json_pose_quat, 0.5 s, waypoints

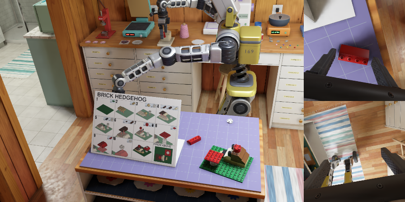R 488 -285 229, 0 0 -100, 0 -100 0, 110. L 603 438 38, 11 17 -98, 84 -55 0, 77. Base. Camera 14 1709 1019, 24 -80 -55, -97 -24 -8
{"right": {"position": [0.488, -0.285, 0.229], "rotation": [0.000, -1.000, 0.000, 0.000], "gripper": 0.110}, "left": {"position": [0.603, 0.438, 0.038], "rotation": [0.049, -0.875, -0.472, -0.092], "gripper": 0.077}, "base": [0.000, 0.000, 0.000]}

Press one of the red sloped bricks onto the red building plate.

{"left": {"position": [0.603, 0.438, 0.028], "gripper": 0.037}}
